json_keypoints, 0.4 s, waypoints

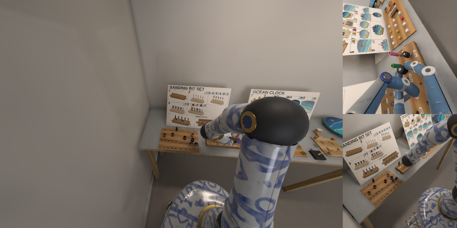R 500 -20 945, 53 -60 -60, -41 44 -80, 25, tips 0 29 103, 15 11 147, -14 5 147. Base. Camera 15 180 1541, 64 25 -72, 36 -93 0
{"arm": {"points": [436.2, 51.6, 1017.3, 509.1, -30.3, 963.4, 490.6, -10.3, 927.1], "thumb": [0.0, 28.6, 102.6], "index": [15.0, 11.1, 147.2], "middle": [-13.8, 5.2, 146.8]}, "base": [0.0, 0.0, 0.000]}

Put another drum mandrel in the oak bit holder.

{"arm": {"points": [436.4, 50.7, 1004.6, 506.7, -30.0, 948.3, 495.4, -16.8, 923.4], "thumb": [0.0, 28.5, 101.9], "index": [5.3, 9.7, 143.5], "middle": [-2.4, 3.8, 142.0]}, "base": [0.1, 0.0, 0.000]}
